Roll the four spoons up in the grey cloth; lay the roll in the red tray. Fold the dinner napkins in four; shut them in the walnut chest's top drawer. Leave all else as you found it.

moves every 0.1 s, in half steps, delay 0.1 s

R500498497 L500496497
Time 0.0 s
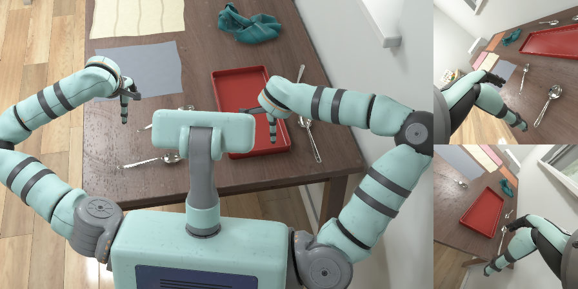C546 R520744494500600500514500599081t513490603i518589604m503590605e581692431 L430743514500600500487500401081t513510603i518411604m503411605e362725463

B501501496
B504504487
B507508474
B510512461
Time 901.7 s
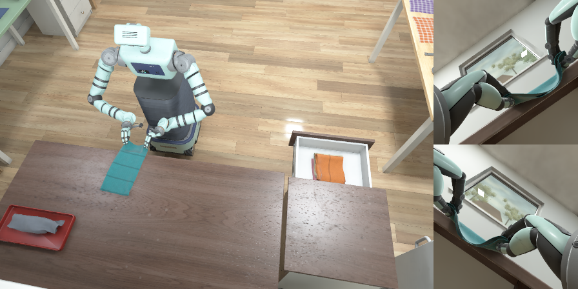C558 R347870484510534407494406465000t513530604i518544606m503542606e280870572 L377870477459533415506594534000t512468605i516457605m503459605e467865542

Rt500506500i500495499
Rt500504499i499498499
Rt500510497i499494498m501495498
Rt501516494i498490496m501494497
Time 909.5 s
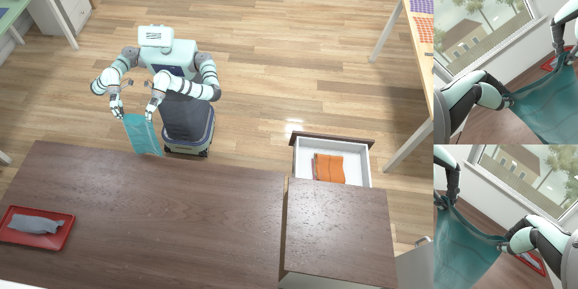C558 R373784467520591463485465407000t512531605i514542605m505540606e321804536 L406784462470591472515534593000t512468605i516457605m503459605e479796513

B497554501
B497557501
B497560501
B497562502
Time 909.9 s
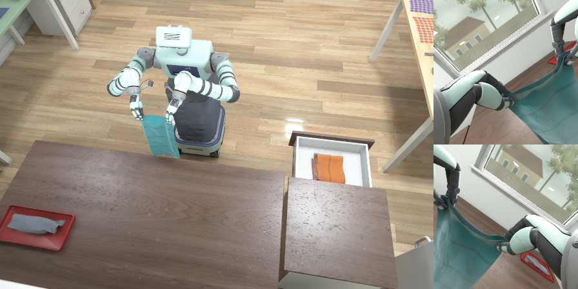C558 R398784464520591463485465407000t512531605i514542605m505540606e345804533 L431784459470591472515534593000t512468605i516457605m503459605e503796511

B497564502
B497566501
B497569501
B496570502
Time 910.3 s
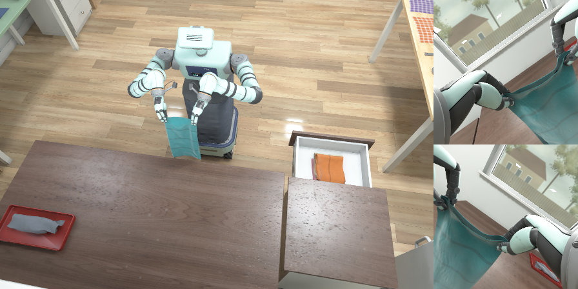C558 R427785461521591463485466407000t512531605i514542605m505540606e373804530 L461785456470591472515534593000t512468605i516457605m503459605e532796508

B496571502
B497572502
B497573501
B496574501
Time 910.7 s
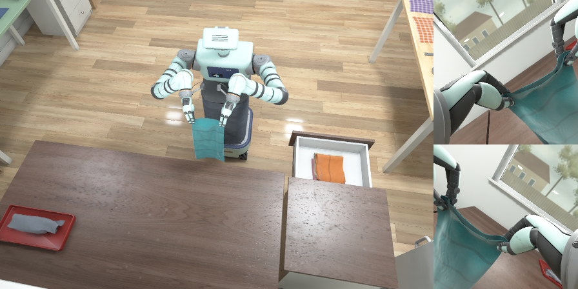C558 R460784457521591463486465407000t512531605i514542605m505540606e405804526 L494784452470591471514534593000t512468605i516457605m503459605e564796505

B496574502
B496573502
B496573502
B497574502
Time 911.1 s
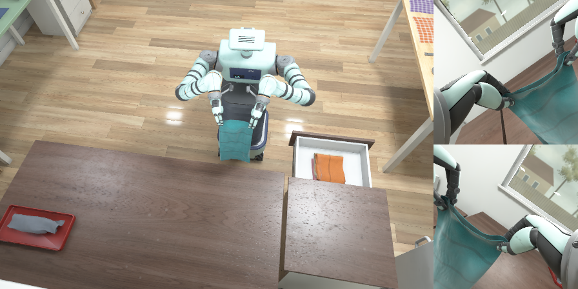C558 R494784454521591463486465407000t512531605i514542605m505540606e439804522 L527784449470591471514534593000t512468605i516457605m503459605e597796502

B497573501
B496571501
B496570502
L498494506 B497568502
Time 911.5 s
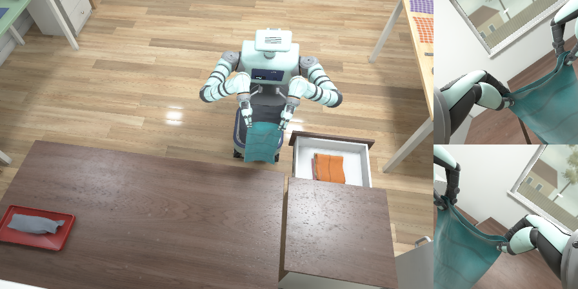C558 R527785450521591464487466407000t512531605i514542605m505540606e471804519 L560785446470591471513534593000t512468605i516457605m503459605e630797499

B497567501
B497565501
B497563501
B497560502
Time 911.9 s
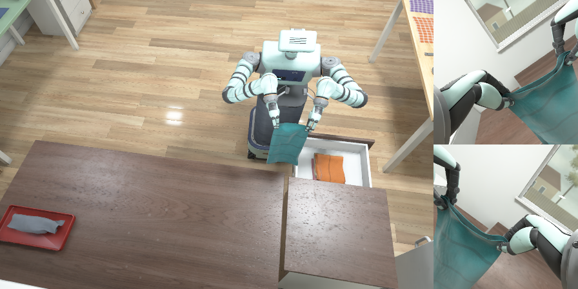C558 R557784448521591464487466407000t512531605i514542605m505540606e501804516 L590784443470591471513534593000t512468605i516457605m503459605e660796497

B497557502
B497555501
B497552501
B498548501
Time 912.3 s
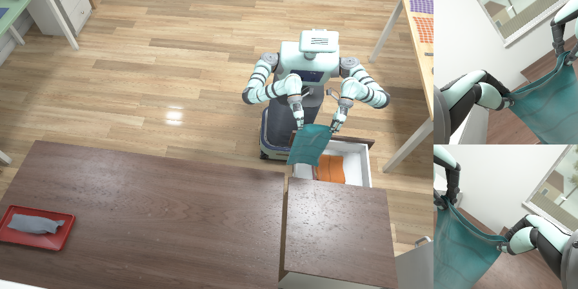C558 R583784446521591464488466407000t512531605i514542605m505540606e528804513 L616784441470591471512534593000t512468605i516457605m503459605e687796495

B498545501
B498541501
B498537501
B498534501
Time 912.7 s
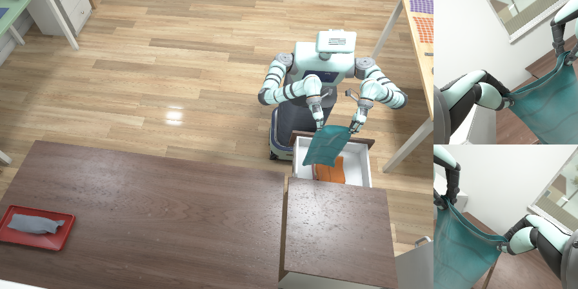C558 R603785444521591464488466407000t512531605i514542605m505540606e548804511 L636785439470591471512534593000t512468605i516457605m503459605e707797494

B499530500
B499526500
B499521501
B499517501
